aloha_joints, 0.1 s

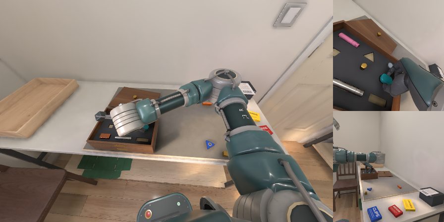R joints 88 23 -92 126 56 -110 121, 429 9 78, 0 -1 -100, 92 -38 0, 12, tips 14 28 124, 15 66 125, 6 45 63, -10 43 56, -22 42 51. Torso joints 575. Base. Head -14 49. Camera 129 -21 514, 63 -16 -76, -25 -97 0
[1.535, 0.396, -1.613, 2.203, 0.969, -1.918, 2.108, 0.13, 0.014, 0.028, 0.124, 0.015, 0.066, 0.125, 0.006, 0.045, 0.063, -0.010, 0.043, 0.056, -0.022, 0.042, 0.051, 0.575, 0.000, 0.000, 0.000, -0.251, 0.853]

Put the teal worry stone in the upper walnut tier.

[1.545, 0.395, -1.641, 2.201, 0.968, -1.895, 2.120, 0.00, 0.015, 0.036, 0.122, 0.016, 0.058, 0.123, 0.006, 0.044, 0.063, -0.010, 0.042, 0.056, -0.022, 0.041, 0.051, 0.577, 0.000, 0.000, 0.000, -0.249, 0.853]
